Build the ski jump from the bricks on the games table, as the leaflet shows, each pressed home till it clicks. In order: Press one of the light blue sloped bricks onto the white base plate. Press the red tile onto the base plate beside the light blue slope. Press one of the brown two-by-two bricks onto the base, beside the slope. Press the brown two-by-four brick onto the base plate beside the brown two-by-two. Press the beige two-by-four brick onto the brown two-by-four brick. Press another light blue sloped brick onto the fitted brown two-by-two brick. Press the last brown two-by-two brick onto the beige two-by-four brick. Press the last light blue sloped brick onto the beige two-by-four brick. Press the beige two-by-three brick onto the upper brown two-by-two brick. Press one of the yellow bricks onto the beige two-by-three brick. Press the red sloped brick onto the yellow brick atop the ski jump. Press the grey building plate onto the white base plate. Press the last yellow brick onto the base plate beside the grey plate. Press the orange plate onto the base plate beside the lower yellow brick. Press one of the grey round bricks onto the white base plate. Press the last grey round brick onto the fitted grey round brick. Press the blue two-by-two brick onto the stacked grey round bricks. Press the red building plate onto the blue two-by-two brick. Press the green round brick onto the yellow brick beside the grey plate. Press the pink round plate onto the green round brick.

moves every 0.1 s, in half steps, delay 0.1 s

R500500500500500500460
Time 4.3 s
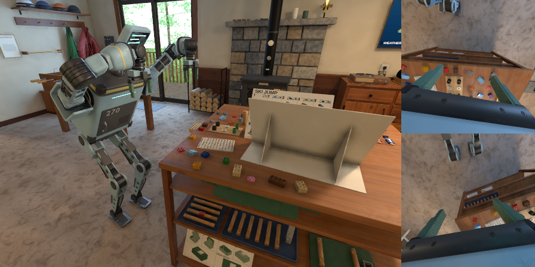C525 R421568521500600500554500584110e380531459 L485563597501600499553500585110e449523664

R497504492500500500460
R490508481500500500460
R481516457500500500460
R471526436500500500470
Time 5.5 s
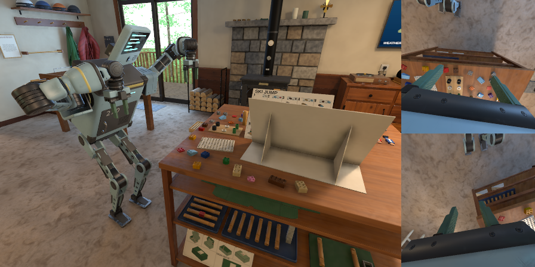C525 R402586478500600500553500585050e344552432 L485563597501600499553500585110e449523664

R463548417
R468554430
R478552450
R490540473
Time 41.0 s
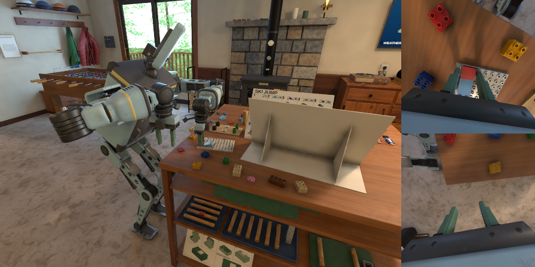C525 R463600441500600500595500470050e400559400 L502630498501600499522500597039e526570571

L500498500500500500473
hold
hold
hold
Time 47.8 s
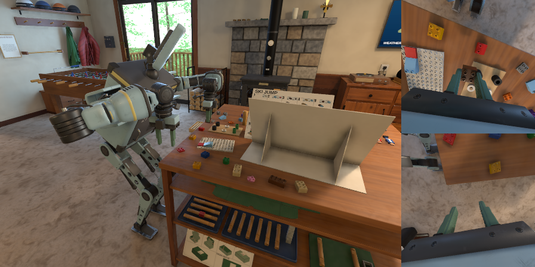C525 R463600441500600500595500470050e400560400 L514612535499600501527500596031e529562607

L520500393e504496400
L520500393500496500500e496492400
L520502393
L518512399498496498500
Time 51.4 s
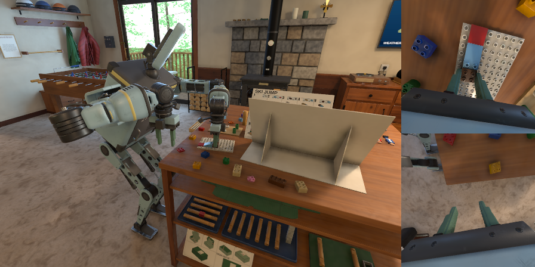C525 R463600441500600500595500470050e400560400 L522629494500600500523500597031e526570570

L500526500500500500500
hold
hold
hold
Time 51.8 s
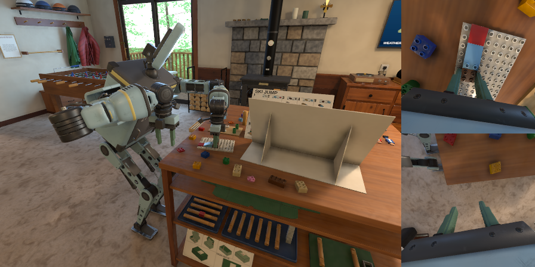C525 R463600441500600500595500470050e400560400 L522630494500600500523500597031e526571570

L500514500
L500504500500500500520
L500502500
hold
hold
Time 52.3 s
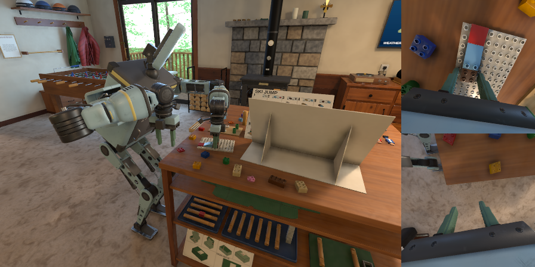C525 R464600441500600500595500470050e400560400 L522630494500600500523500597051e526571570

L500496500
L500482500
L500466502500504500500
L501452516500524500500
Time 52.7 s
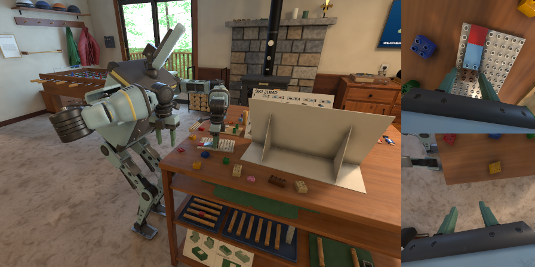C525 R464600441500600500595500470050e400560400 L522627494500600500523500597051e526569570

L502444532500544500500e508464533
L503448554500558500500
L502460572502566500500
L501472580500568500500
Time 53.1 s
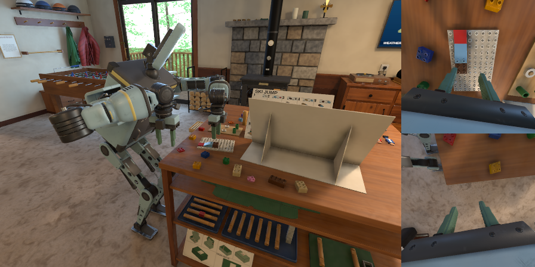C525 R463600441500600500595500470050e400560400 L522617503500600500555500583051e528563581

L503476584500570500500
L503480584502570500500
L503480584502568500500e501492580
L503482584502568502500e497494582
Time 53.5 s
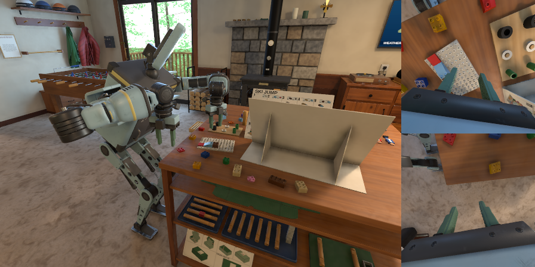C525 R464600441500600500595500470050e400560400 L522612519501600500587499550051e530563595

L503480584502568502500e493498582
L501482584500568500500e489498584
Re500498500 L501482584500570500500
L501482586502570500500
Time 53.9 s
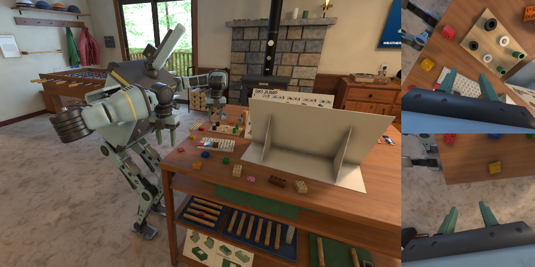C525 R464600441500600500595500470050e400560400 L523608537501600499600499501051e528562613

L503480584502568500500
L503484584502568502500
L503480582502568502500
L503482580502566500500
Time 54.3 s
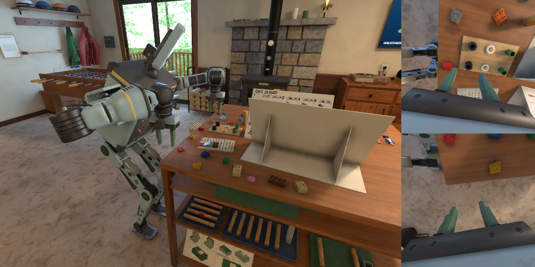C525 R463600441500600500595500470050e400560400 L523604555500600499587499451051e523563631

L502484572500560500500
L501488554500546500500
L502492536502530500500
L501496516502514500500
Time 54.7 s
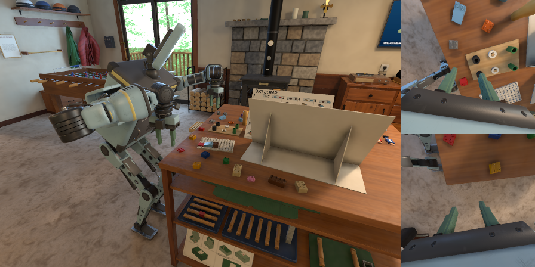C525 R463600441500600500595500470050e400560400 L523600571501600499558499419051e515564645

hold
hold
hold
B500498500
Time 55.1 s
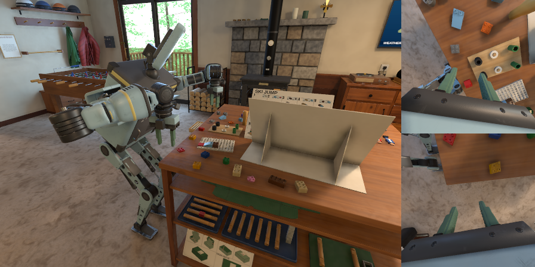C525 R463600441500600500595500470050e400560400 L523600573501600500553500415051e514565647

B499493500
B498488500
B498484500
B498480501
